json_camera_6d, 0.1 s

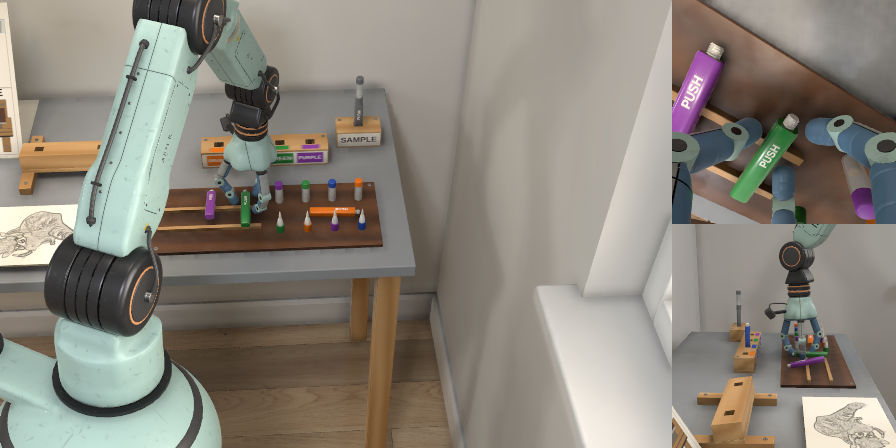R -163 -49 1739, -8 76 64, 99 1 11, 37, tips 0 -27 147, 23 13 146, -23 13 147. Base. Camera 2015, 1 -71 -70
{"arm": {"position": [-0.163, -0.049, 1.739], "rotation": [-0.075, -0.648, 0.758, 0.994, 0.012, 0.108], "gripper": 0.037, "thumb": [0.000, -0.027, 0.147], "index": [0.023, 0.013, 0.146], "middle": [-0.023, 0.013, 0.147]}, "base": [0.000, 0.000, 0.000]}

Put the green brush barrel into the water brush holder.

{"arm": {"position": [-0.163, -0.048, 1.739], "rotation": [-0.074, -0.649, 0.757, 0.994, 0.012, 0.108], "gripper": 0.036, "thumb": [0.000, -0.024, 0.147], "index": [0.021, 0.012, 0.146], "middle": [-0.021, 0.012, 0.147]}, "base": [0.000, 0.000, 0.000]}
